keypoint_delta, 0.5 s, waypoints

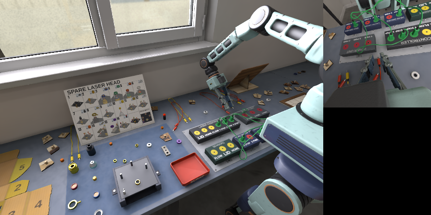R 367 531 773, 38 71 -59, -85 3 -52, 24. Base. Camera 587, -2 57 82, 100 4 0

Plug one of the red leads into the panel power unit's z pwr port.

R502507497500501502501500501 B500500500
